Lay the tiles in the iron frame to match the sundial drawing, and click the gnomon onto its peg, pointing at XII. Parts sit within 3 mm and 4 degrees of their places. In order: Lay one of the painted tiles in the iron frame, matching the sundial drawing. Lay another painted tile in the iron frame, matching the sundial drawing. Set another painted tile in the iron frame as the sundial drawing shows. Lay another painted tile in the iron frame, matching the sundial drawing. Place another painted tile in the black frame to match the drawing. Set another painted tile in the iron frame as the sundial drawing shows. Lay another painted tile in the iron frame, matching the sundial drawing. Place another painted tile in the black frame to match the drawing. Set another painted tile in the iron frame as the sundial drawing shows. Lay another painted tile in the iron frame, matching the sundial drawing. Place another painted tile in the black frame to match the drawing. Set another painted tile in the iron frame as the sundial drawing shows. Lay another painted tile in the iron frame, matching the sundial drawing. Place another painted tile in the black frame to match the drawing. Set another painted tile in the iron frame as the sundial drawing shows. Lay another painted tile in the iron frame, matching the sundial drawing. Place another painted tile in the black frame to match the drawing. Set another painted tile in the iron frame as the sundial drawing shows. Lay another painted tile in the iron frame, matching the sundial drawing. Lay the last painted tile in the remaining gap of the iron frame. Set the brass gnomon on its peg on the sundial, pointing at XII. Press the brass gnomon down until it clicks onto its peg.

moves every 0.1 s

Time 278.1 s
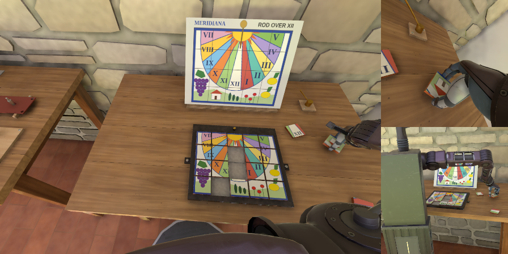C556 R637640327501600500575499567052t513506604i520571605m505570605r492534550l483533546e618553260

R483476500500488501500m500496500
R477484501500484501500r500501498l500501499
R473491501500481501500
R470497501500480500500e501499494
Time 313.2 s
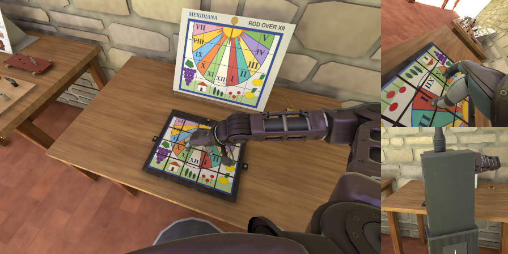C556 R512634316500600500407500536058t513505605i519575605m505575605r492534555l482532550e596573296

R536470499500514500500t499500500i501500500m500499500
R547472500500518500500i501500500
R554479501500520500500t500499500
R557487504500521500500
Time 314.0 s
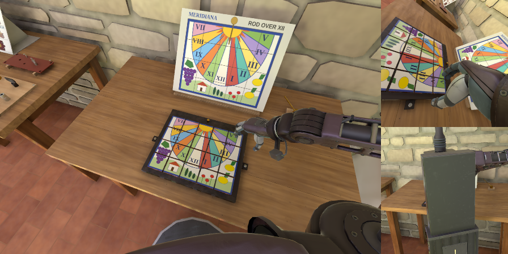C556 R549623319500600500434500575057t513505605i520574605m505574605r492534555l482532550e616556266

R554500518500522500500
R554500521500522500500
R552500524500521499500
R551500526500521499500
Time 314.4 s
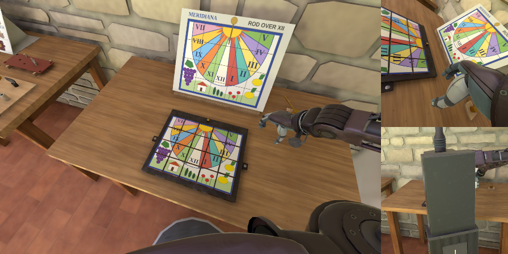C556 R572623328500600500461500592057t513505605i520574605m505574605r492534555l482532550e618552258

R550500529500522499500
R549500531500522500500
R546500533500522500500
R545500536500521499500
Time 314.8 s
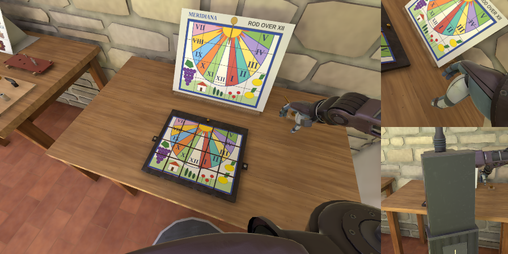C556 R591624340499600500489500599057t513505605i520574605m505574605r492534555l482532550e618552259

R543500539500522499500
R540499541500521499500
R538499542501521499500
R534499540501520499500e490511531
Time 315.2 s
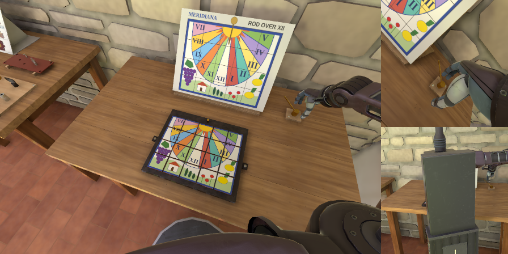C556 R607624355499600500517501599057t513505605i520574605m505574605r492534555l482532550e616556268

R529500535500518499500e488509531
R521499528500514499500e489506526
R513499520500509499500
R507499512501505499500
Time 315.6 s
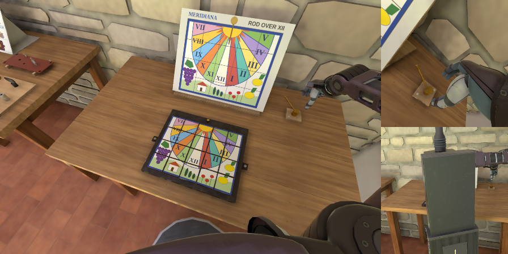C556 R615624364499600499532501595057t513505605i520574605m505574605r492534555l482532550e612559277

R503499507501503499500
hold
hold
hold
hold
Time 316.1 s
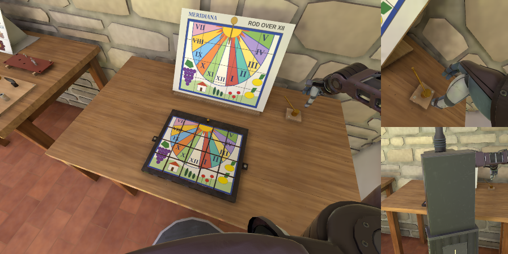C556 R616624366500600500535500594057t513505605i520574605m505574605r492534555l482532550e611560279

hold
R499508499t500504500i499495500m500495500
R499517499500499500500
R498529499500498500500i500495500m500495500
R498534499500498500500t500504500i500495500m500495500
